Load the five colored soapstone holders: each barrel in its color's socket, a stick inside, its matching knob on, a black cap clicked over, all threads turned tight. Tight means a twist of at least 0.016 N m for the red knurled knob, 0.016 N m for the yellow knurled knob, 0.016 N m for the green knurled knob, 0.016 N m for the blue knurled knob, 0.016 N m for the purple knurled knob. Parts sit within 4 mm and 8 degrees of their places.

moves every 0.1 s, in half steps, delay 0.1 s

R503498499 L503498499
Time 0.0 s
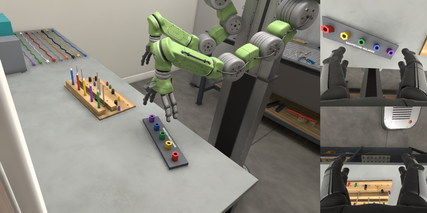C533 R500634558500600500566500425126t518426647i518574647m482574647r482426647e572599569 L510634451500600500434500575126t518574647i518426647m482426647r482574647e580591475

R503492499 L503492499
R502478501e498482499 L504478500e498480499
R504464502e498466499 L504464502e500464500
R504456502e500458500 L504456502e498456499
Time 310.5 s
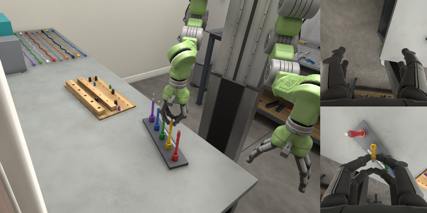C533 R522631430500600501406500533007t518488646i518512646m482505643r482493644e540573505 L594624366500600500424500565126t518574647i518426647m482426647r482574647e613580439

R509498497499570502500r500508496
R512498493499594502500
R511500491500608500500r500509496
R509498487498614499500t500512495i500483492m500490495r500510495e499510484
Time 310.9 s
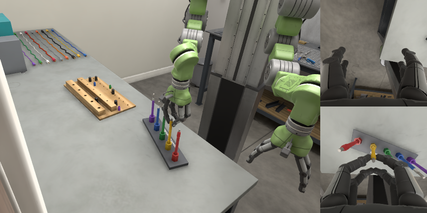C533 R524631428500600500439500579007t518488646i518512646m482505643r482493644e540576504 L594624366500600500424500565126t518574647i518426647m482426647r482574647e613580439

R505498486498616499500m500489495r500511495
R500498486500616500500i500482492
R497498486500618500500
R495498487499618502500
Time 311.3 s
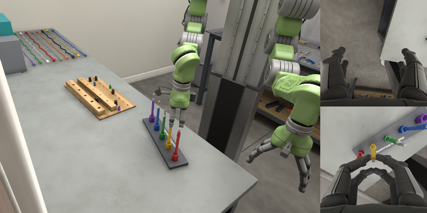C533 R525631425500600500511500599007t518488646i518512646m482505643r482493644e540578500 L594624366500600500424500565126t518574647i518426647m482426647r482574647e613580439

R489498488500616500500
R487498491500616500500t500511495i500484493m500491495r500510495
R485498494500618500500
R482498498500618500500
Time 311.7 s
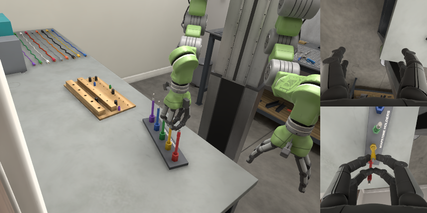C533 R523631421500600500590500544007t518488646i518512646m482505643r482493644e539582496 L594624366500600500424500565126t518574647i518426647m482426647r482574647e613580439

R482498502500616500500
R482500505500616500500
R484500509500616500500
R485498514500616500500
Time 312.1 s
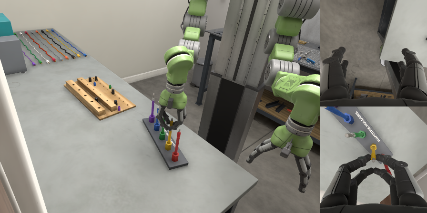C533 R519631421500600500595500468007t518488646i518512646m482505643r482494643e537585494 L594624366500600500424500565126t518574647i518426647m482426647r482574647e613580439

R489498517500618500500e497510508
R490498518500618500500
R494498520500616500500
R498498521500614500500
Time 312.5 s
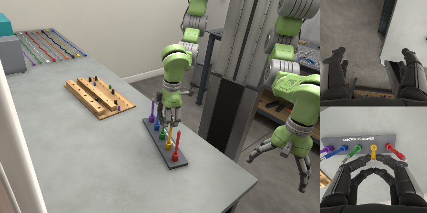C533 R516631424501600500535500406007t518488646i518512646m482505643r482494643e537588496 L594624366500600500424500565126t518574647i518426647m482426647r482574647e614580439

R502500518500608500500
R505500518500598500500t500509496i500487494m500492496r500508496
R505498513500576500500t500503499i500496499m500497499r500503499
R504498508500550500500t500499500i500501500m500501500r500499500
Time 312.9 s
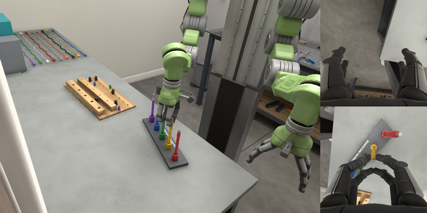C533 R517631428500600500450500414007t518488646i518512646m482505643r482493643e537592498 L594624366500600500424500565126t518574647i518426647m482426647r482574647e613580439

R502498504500524500500t500499500i500501500m500501500r500499500
Rt500498500i500502500m500502500r500498500
R501500503500500500500t500498500i500502500m500502500r500498500
Rt500497500i500503500m500503500r500497500
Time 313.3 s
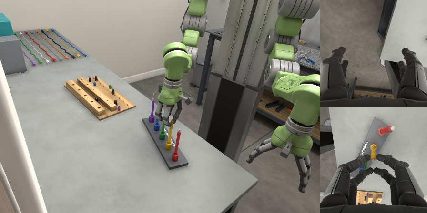C533 R517631428500600500436500423012t518486646i518514646m482507644r482491644e537593499 L594624366500600500424500565126t518574647i518426647m482426647r482574647e613580439

R501498503500500500500m500505501r500496501
Rm500507502r500495502
Rt500499500i500501500m500507502r500494502
R499498504500496500500i500501500
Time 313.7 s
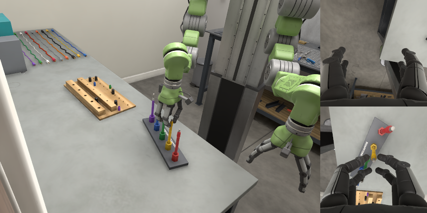C533 R517631428500600500436500423017t518483646i518516646m482511645r482488645e537593499 L594624366500600500424500565126t518574647i518426647m482426647r482574647e613580439

R497498501500480500500m500504501
R497500498500460500500r500498501
R496500492500430500500
R495498489500406500500
